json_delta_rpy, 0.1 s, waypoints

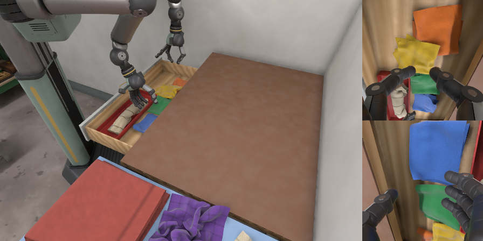R 387 -161 795, 40 -24 -88, -76 45 -47, 70, tips 0 -47 145, 23 39 147, 0 41 147, -23 36 147. L 531 109 853, -7 -11 -99, 86 -51 0, 19, tips 0 19 145, 23 -103 129, 0 -18 147, -23 -101 131. Base. Camera 494 -945 1429, 4 71 -70, 100 -8 -2

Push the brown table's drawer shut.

{"right": {"position": {"x": 0.1, "y": 0.3, "z": -0.1}, "rotation": {"roll": 0.2, "pitch": 0.5, "yaw": -0.5}, "grip": 0.45, "thumb": {"thumb_x": 0.0, "thumb_y": 7.0, "thumb_z": 0.0}, "index": {"index_x": 0.0, "index_y": -7.7, "index_z": 0.0}, "middle": {"middle_x": 0.0, "middle_y": -7.8, "middle_z": 0.0}, "ring": {"ring_x": 0.0, "ring_y": -7.7, "ring_z": 0.0}}, "left": {"position": {"x": 0.6, "y": -0.6, "z": -0.7}, "rotation": {"roll": -0.2, "pitch": -0.3, "yaw": -0.1}, "grip": 0.16, "thumb": {"thumb_x": 0.0, "thumb_y": 0.9, "thumb_z": 0.1}, "index": {"index_x": 0.0, "index_y": -0.1, "index_z": -0.1}, "middle": {"middle_x": 0.0, "middle_y": -0.8, "middle_z": 0.1}, "ring": {"ring_x": 0.0, "ring_y": -2.3, "ring_z": -1.5}}, "base": {"forward": 0.2, "left": -0.1, "turn_left": 0.0}}
